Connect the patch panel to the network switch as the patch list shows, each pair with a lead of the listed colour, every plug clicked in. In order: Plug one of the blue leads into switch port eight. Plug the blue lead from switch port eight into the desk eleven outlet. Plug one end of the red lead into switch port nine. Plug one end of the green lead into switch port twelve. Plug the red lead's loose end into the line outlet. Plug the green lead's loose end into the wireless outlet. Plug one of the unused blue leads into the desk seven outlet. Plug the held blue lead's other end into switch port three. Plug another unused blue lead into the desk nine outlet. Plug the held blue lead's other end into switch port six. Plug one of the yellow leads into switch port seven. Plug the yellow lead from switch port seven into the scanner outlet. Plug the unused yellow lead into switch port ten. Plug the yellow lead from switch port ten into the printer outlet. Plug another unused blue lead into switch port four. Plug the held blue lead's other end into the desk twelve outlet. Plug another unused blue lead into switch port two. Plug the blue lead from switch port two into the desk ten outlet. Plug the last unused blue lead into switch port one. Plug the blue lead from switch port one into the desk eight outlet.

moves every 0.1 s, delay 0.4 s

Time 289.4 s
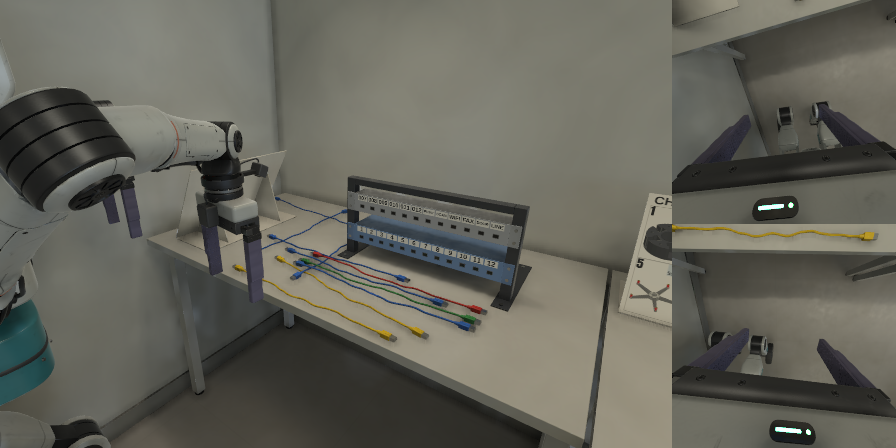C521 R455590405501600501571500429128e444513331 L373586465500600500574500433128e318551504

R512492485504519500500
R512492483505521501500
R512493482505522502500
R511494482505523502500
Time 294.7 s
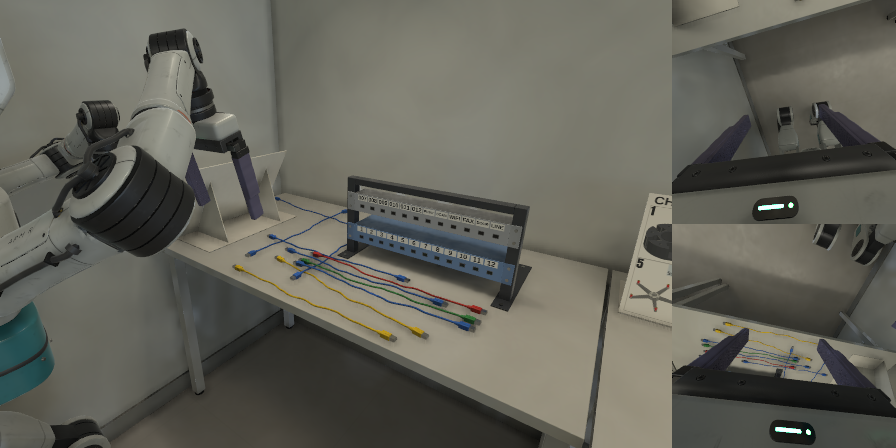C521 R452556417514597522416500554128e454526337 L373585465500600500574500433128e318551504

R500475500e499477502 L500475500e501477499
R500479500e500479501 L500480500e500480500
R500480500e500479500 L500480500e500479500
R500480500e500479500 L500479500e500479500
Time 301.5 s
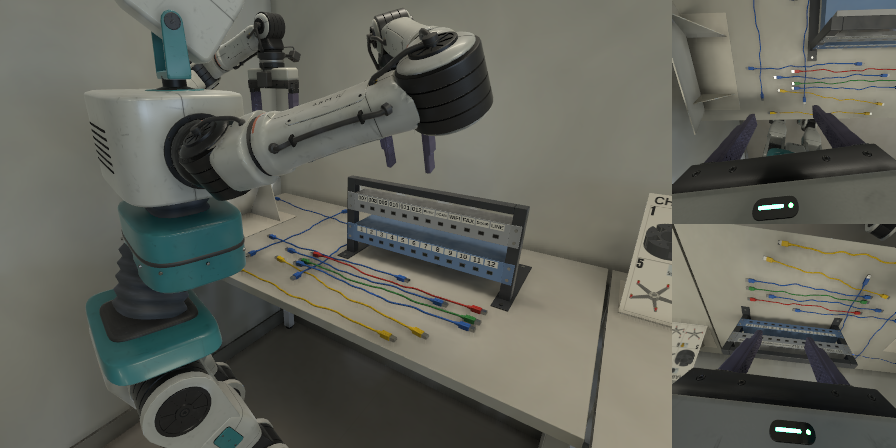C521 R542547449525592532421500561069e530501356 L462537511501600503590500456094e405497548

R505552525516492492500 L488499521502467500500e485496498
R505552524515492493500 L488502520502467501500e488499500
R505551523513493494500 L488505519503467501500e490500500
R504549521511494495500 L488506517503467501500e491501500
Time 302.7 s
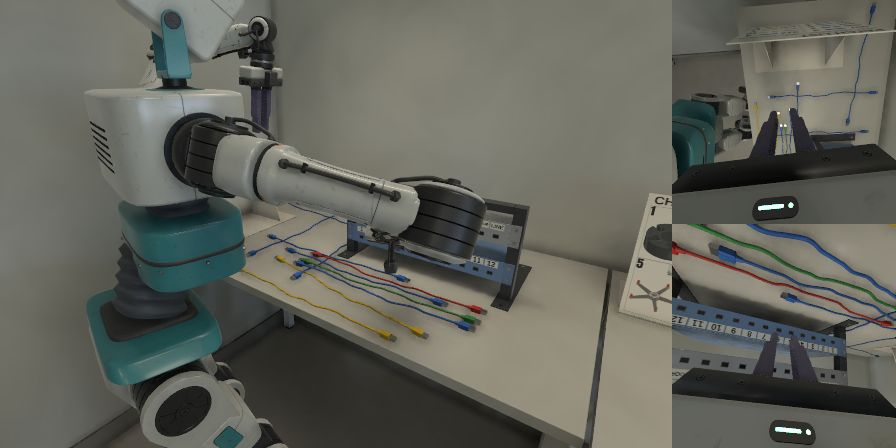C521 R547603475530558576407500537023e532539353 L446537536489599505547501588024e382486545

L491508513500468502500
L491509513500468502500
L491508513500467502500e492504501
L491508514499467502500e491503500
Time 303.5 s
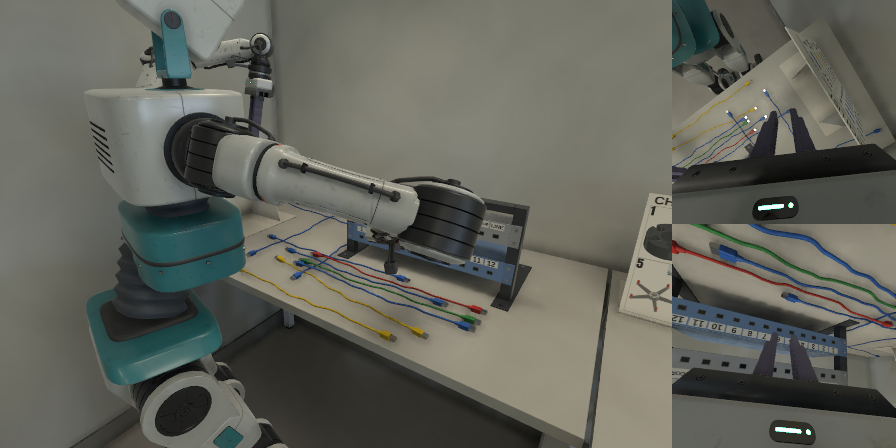C521 R548603475531557576407500537023e532539353 L438544548484598490450500586024e375491547

L492509514499467501500
L492509514498467501500
L493508515498467500500
L493509515498468500500
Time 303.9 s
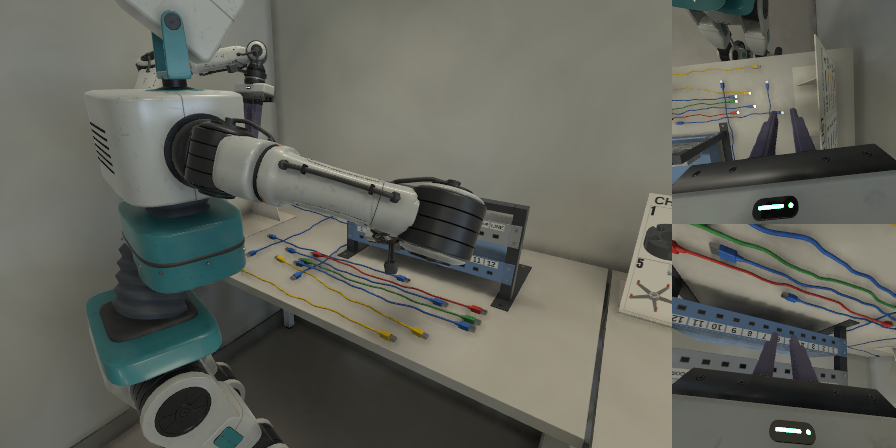C521 R548603475530557576407500537023e532539353 L434548554489597480414500551024e371495547

L493509516498468500500
L493509517499467500500
L492509518499467500500
L492510518498467500500e483522498
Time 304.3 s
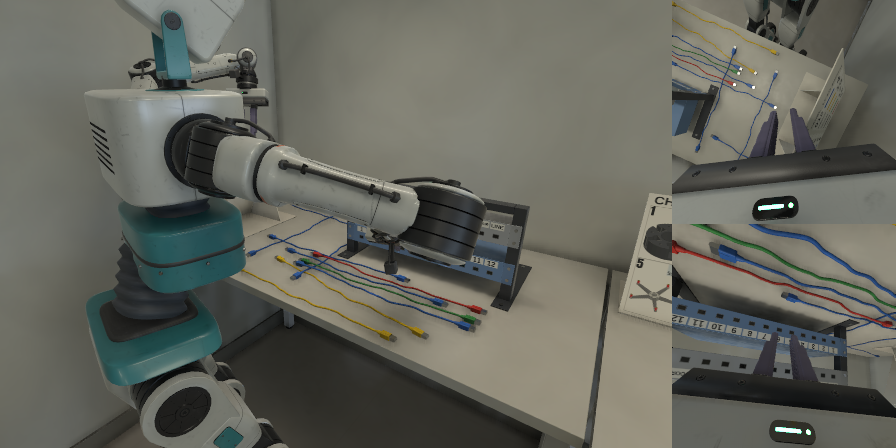C521 R548603475530557576407500537023e532539353 L430552561500597474400501502024e364501548

L491511520498467499500
L490511522499467499500
L490511523499468499500
L489512523499468499500
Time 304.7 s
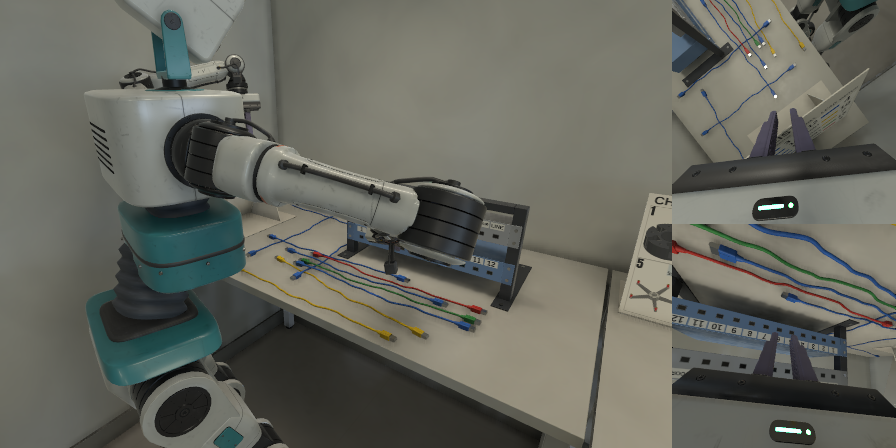C521 R548603475530557576407500537023e532539353 L427556568514596475412500453024e357508547

L487513526500468498500
L487512527500470498500
L488511523500476499500
L491509517500483500500
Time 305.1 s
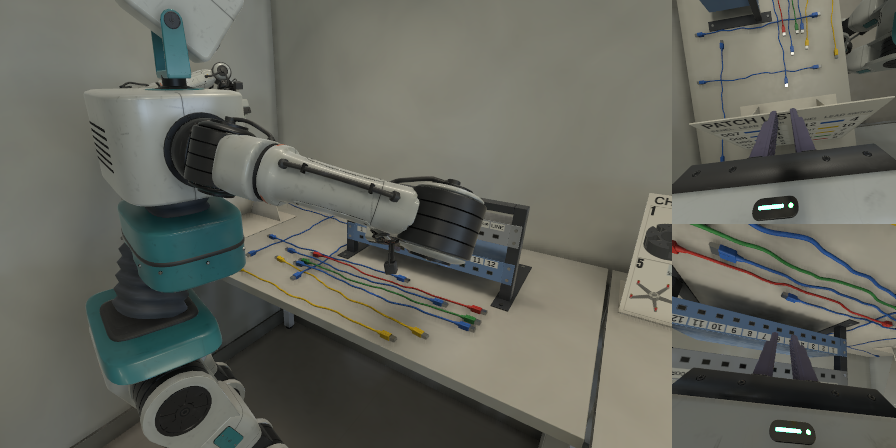C521 R548603475530557576407500537023e532539353 L423561578526595482446500416024e349517545

L495505510500491500500
hold
hold
hold
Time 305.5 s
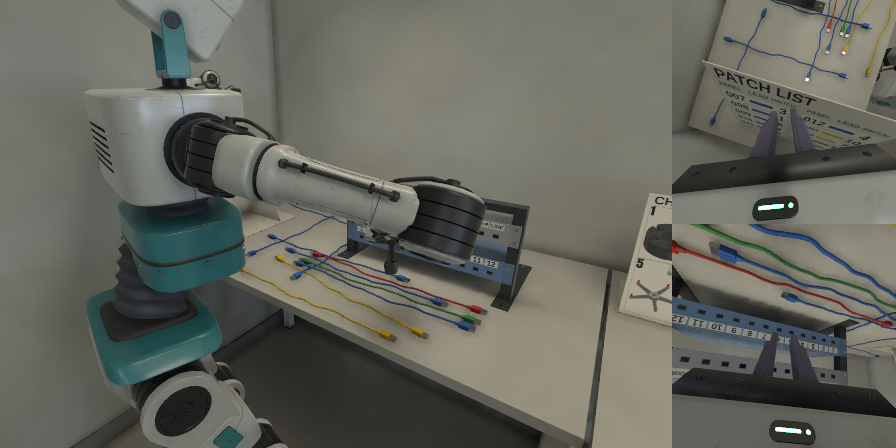C521 R548603475530557576407500537023e532539353 L417566589534594494484500401024e344524542

R486501500499501501500
R472502500496501502500e500509505
R459504502488503505500
R450508502479506510500
R450511502473507512500
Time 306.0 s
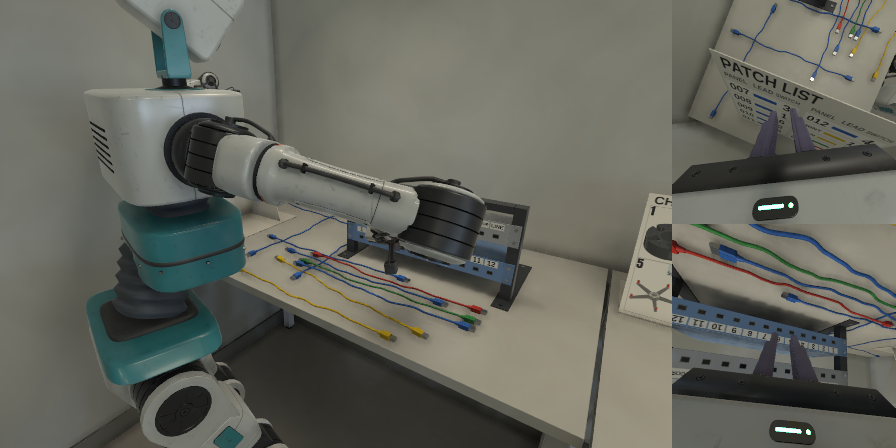C521 R548603475531557576407500537023e532539353 L417567590534594496489500401024e343525542

R454511501471507513500
R457510502472507514500e505488573
R458509503472507515500
R459508503473507516500
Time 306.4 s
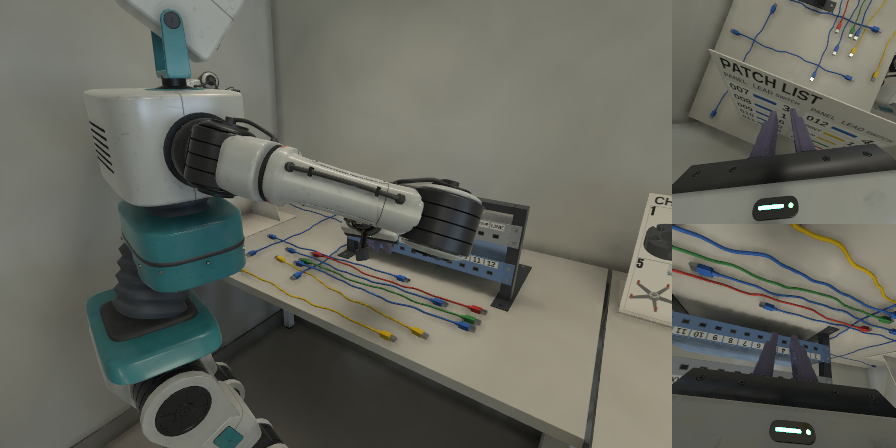C521 R531605476528572563409499542023e535541363 L417567590534594496489500401024e343525542

R458507503474507517500
R457507504474507518500
R455506506475507518500
R454506511477507518500
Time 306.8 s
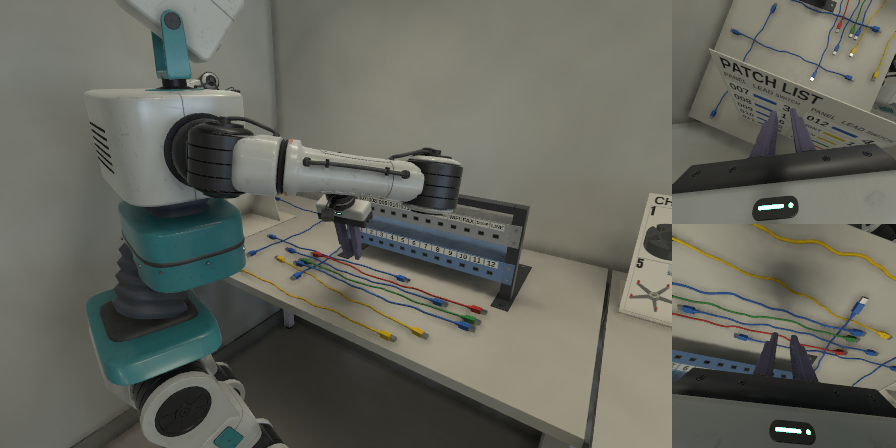C521 R511610476515596525414500552023e538537395 L417567590534594496489500401024e343525542

R456507514479507517500
R465507516485505513500
R476506515491503508500
R489504509496502504500
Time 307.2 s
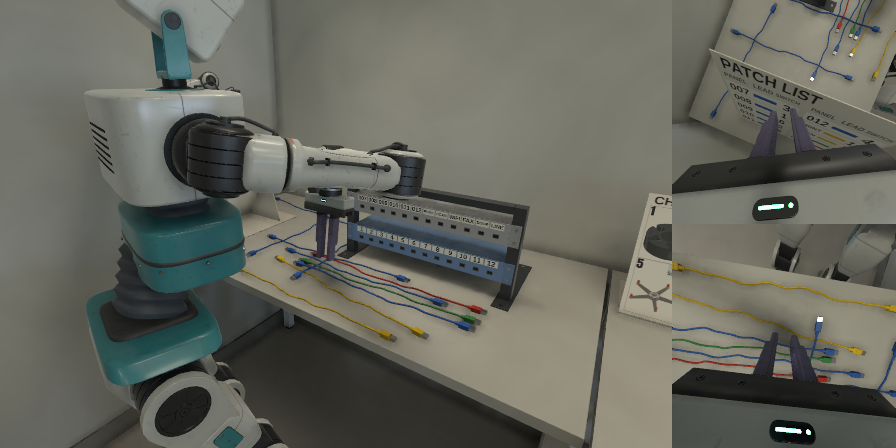C521 R492613479489598485420500561023e529540420 L417567590534594496489500401024e343525542

R497502503
hold
R501501500
hold
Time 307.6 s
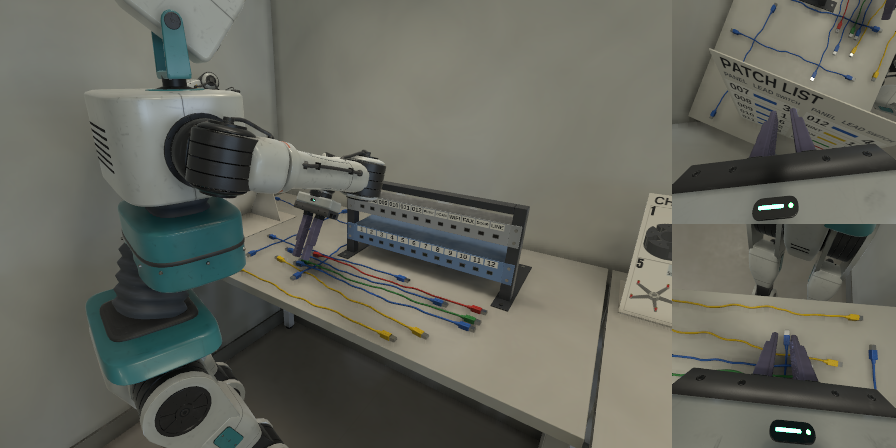C521 R476616485468587463425500566023e514547437 L417567590534594496489500401024e343525542

hold
R500507499500497500500
R499514499500494500500
R498518499500492500500
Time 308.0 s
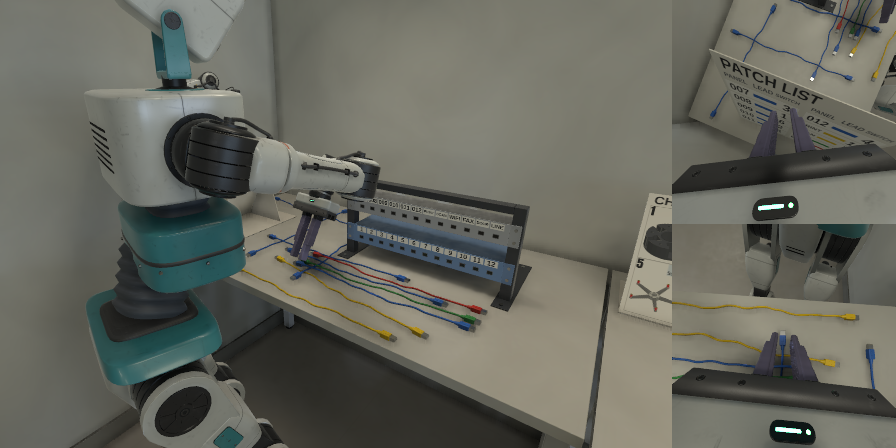C521 R476616486466587463426500567023e513547438 L417567590534594496488500401024e343525542

R499520498500492500500
R499519499500495500500
R500515500
R500508500
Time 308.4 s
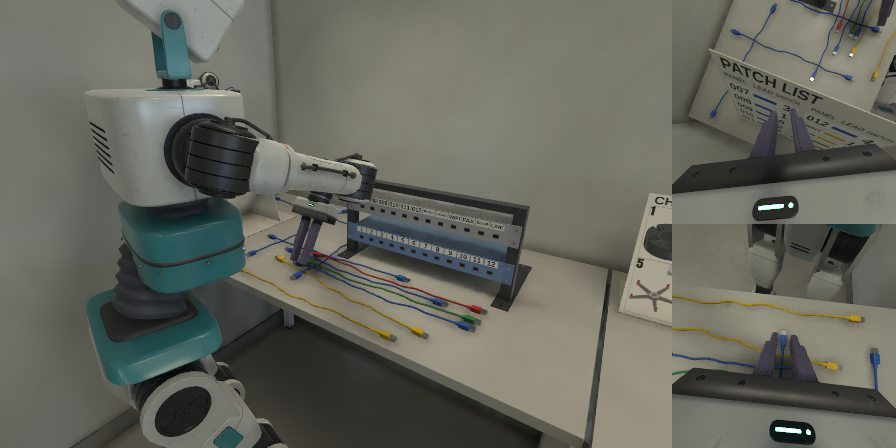C521 R475620485469586461422500562023e511548439 L417567590534594496489500401024e343525542

hold
hold
hold
R500501501
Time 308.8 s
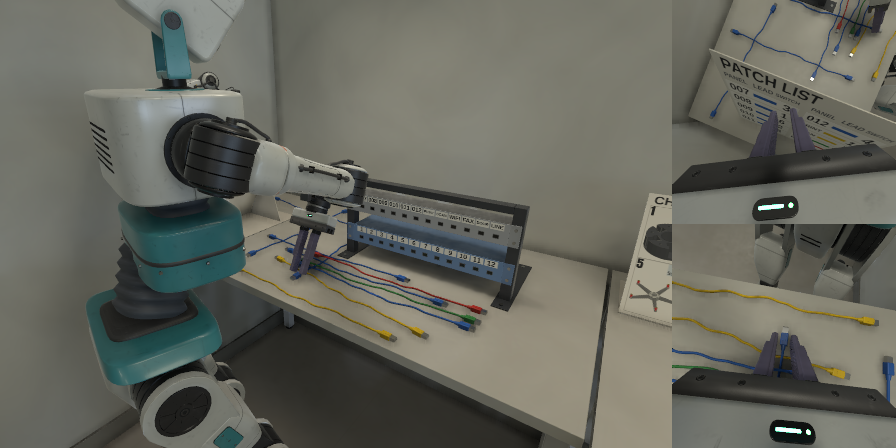C521 R475628485471586459418500557023e507551441 L417567590534594496489500401024e343525542

R500503501
R500504500
R500504500
R500504500
R500505500
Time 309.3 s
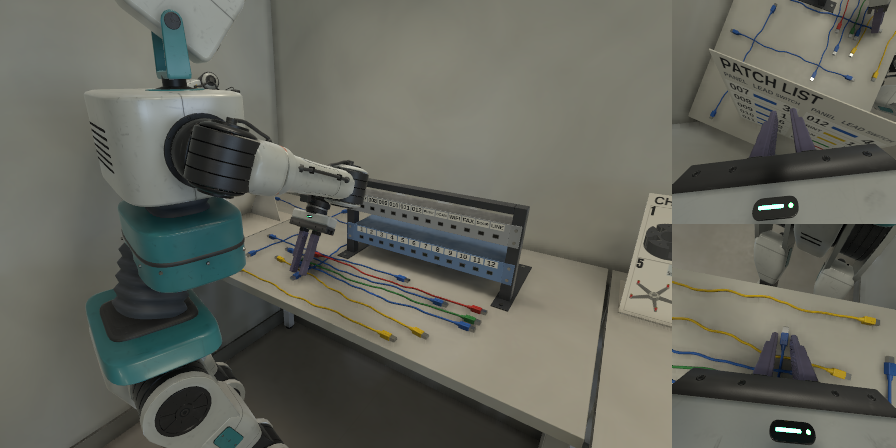C521 R475628485471586459418500557023e507552441 L417567590534594496488500401024e343525542

R500506500
R500500500
hold
hold
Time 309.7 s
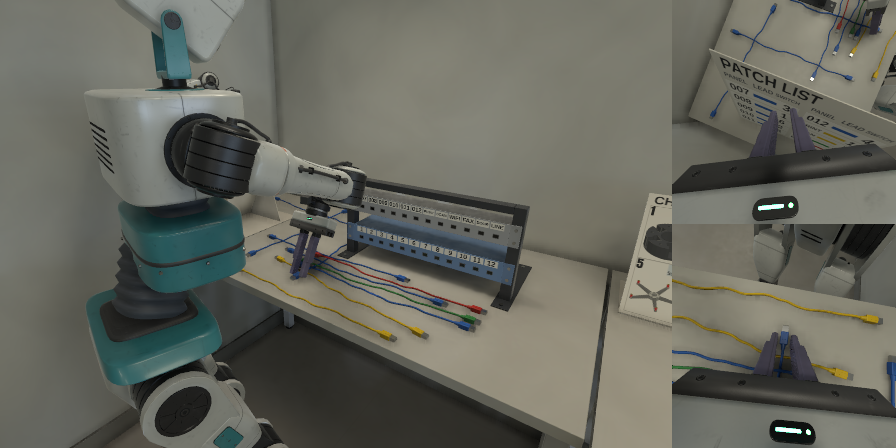C521 R475630485471586459418500557023e506553441 L417567590534594496488500401024e343525542

hold
hold
hold
R500500499
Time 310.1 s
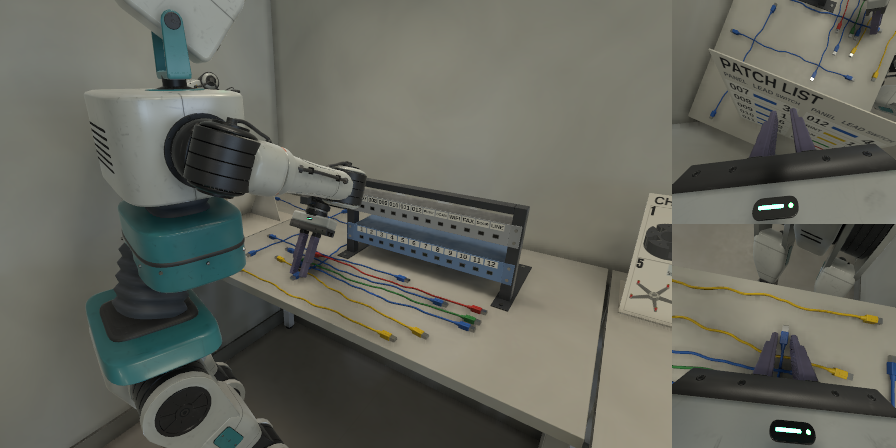C521 R475630485471586459418500557022e506553441 L417567590534594496488500401024e343525542

R500500499500500500477
hold
hold
hold
hold
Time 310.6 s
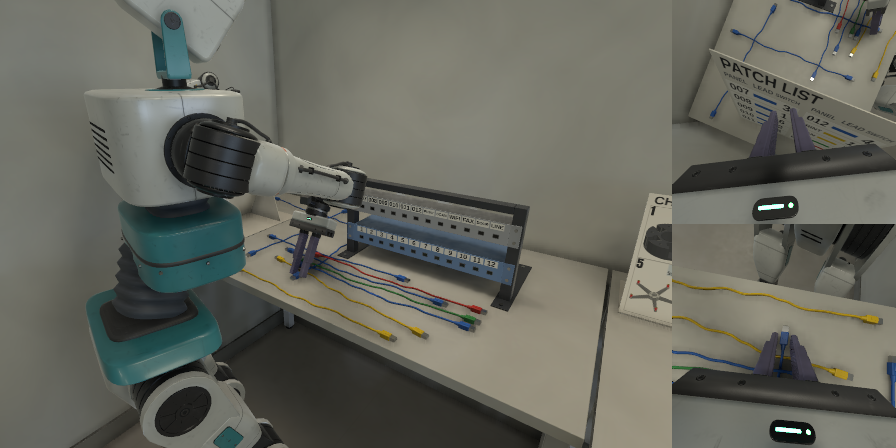C521 R475630485471586459418500557023e506553441 L417567590534594496489500401024e343525542

hold
hold
hold
R500485500
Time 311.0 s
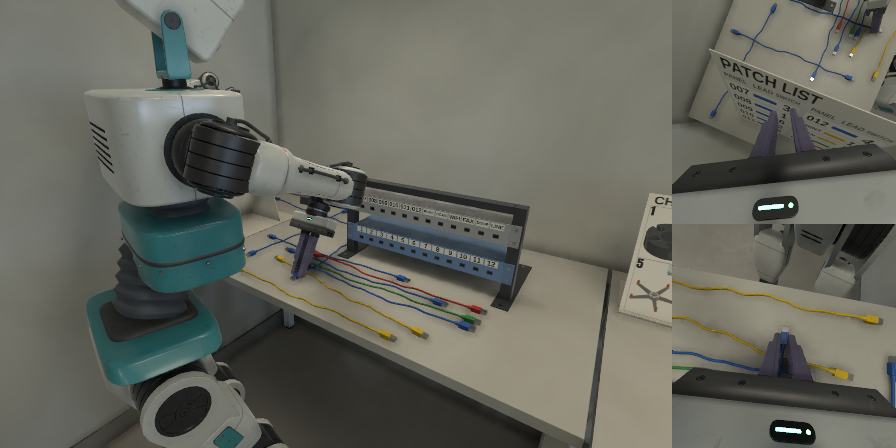C521 R475630485471586459418500557013e506553441 L417567590534594496488500401024e343525542

R500470500500497500500
R498462499500488500500
R496458497500479500500
R494451496500477500500e496462514
R494445495499481500500e498449511
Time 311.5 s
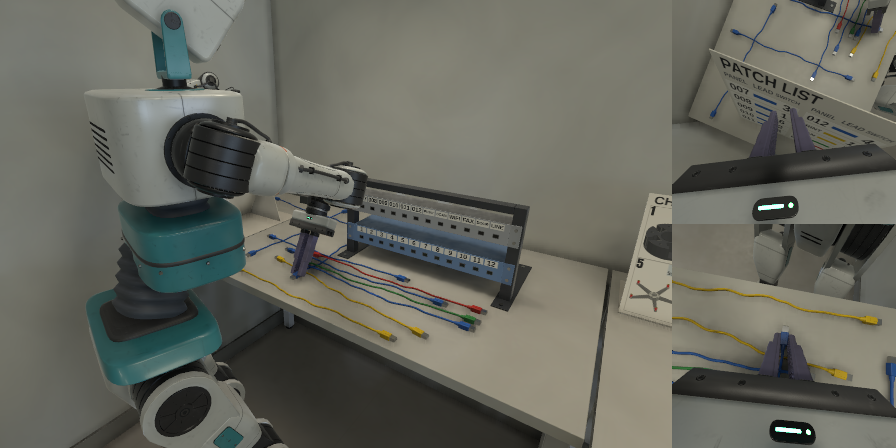C521 R475627485471586459418500557013e507551441 L417567590534594496488500401024e343525542

R495439494499490500500e501446506
R495435494e501445500
R495434493500499501500e499443496
R495435493500496500500e493443493
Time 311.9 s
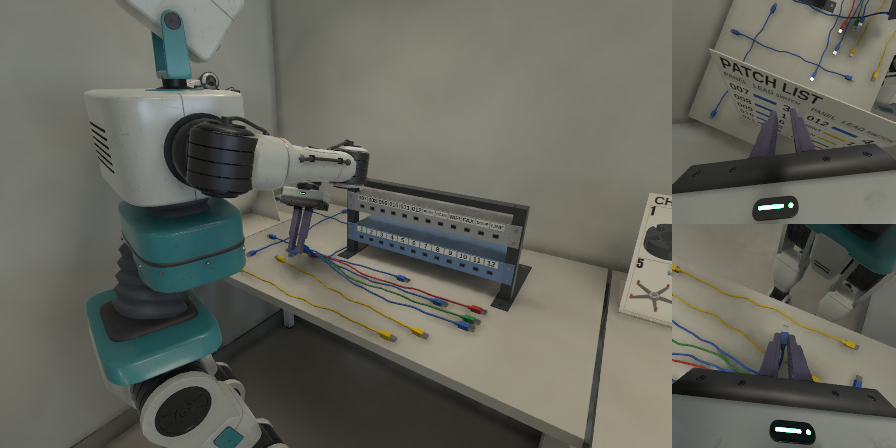C521 R474608484483587454406500534013e508539444 L417567590534594496489500401024e343525542

R495434493502491500500e487443492
R496436493504485500500e483445489
R500443493505477500500e481448485
R504452493506471500500e480451482
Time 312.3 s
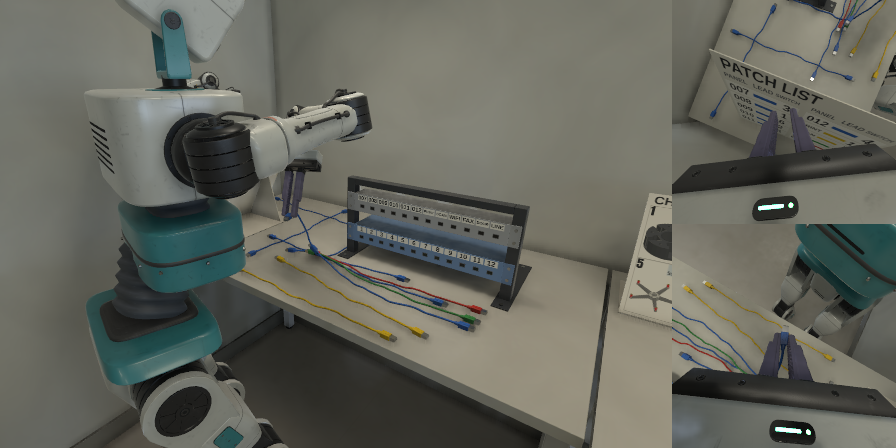C521 R471580481488587453403500525013e508514444 L417567590534594496488500401024e343525542

R507463494506468501500e484459479
R511473495505467501500e490468478
R517483495503467501500e496477479
R522492495501467501500e499482479
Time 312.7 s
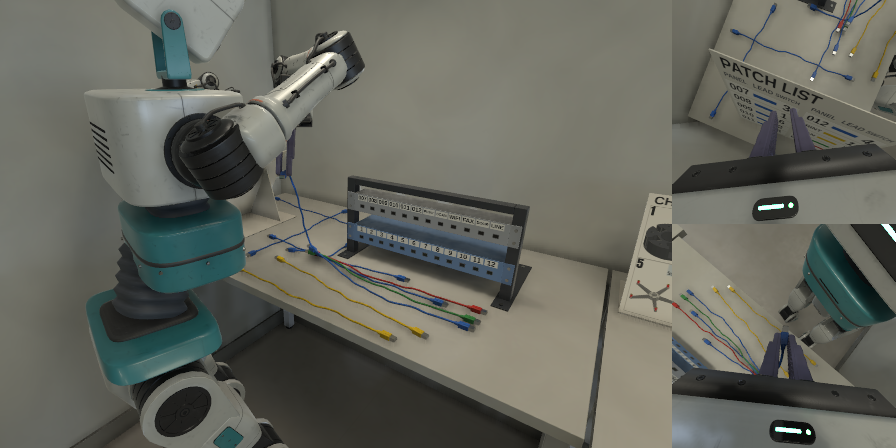C521 R470553478499590457400500501013e501489439 L417567590534594496488500401024e343525542

R528501495498467499500e506490483
R534507495497467497500e514498486
R540513495496467495500
R544517495496468494500
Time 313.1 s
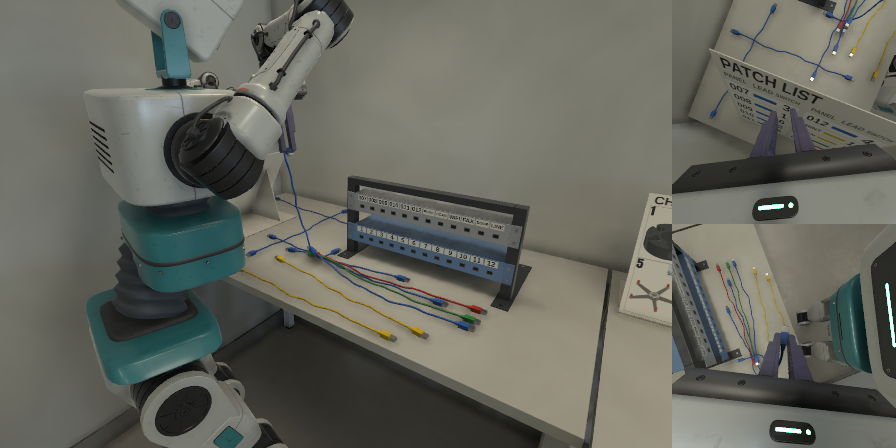C521 R475540476518593468412501453013e496474430 L417567590534594496488500401024e343525542

R548520496496468493500
R551522496498467494500
R553524497499467497500e536513462
R554527497500467498500e540521455
